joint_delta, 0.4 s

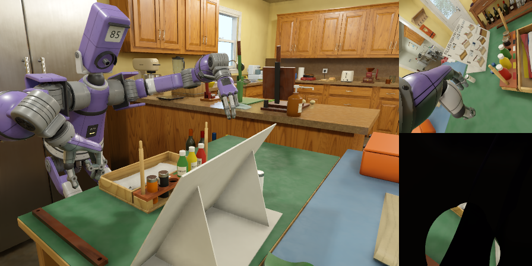R joints 117 54 -70 63 117 -97 -83, 551 -314 126, 1 0 -100, -12 99 -1, 45, tips 15 17 125, 23 76 125, 6 77 126, -10 40 66. L joints 138 47 -87 78 95 -67 -17, 650 226 234, 15 15 -98, -71 70 0, 54, tips 15 -12 124, 24 -81 126, 7 -82 125, -10 -41 66. Torso joints 323. Base. Camera 1182 -631 424, -60 76 -26, 78 62 1

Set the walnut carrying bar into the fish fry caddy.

R506473497443494466454501t500500500i500499500m500500500r500500500 L500500500500500500500499t500500500i500500500m500500500r500500500
